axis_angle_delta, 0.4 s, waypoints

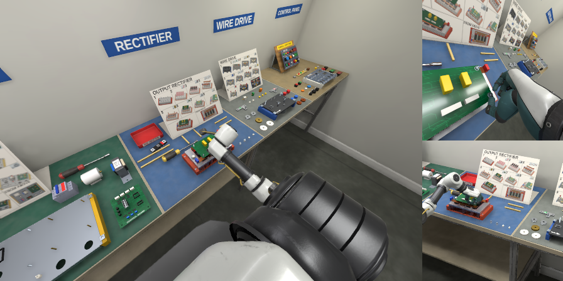R 422 -446 85, 6 -6 -100, 63 -77 9, 6, tips 17 32 106, 18 63 108, 6 43 74, -10 40 66, -21 39 60. Base. Head -39 48. Camera 51 -55 698, 52 -42 -75, -63 -77 0

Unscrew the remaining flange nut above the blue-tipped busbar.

position: 0.0 0.3 -0.4; rotation: -0.01 0.04 -1.00 28.5; gripper: 0.8; thumb: 0.0 -0.1 0.0; index: 0.0 -0.1 0.0; middle: 0.0 0.0 0.0; ring: 0.0 0.0 0.0; little: 0.0 0.0 0.0
base: 0.0 0.0 0.0
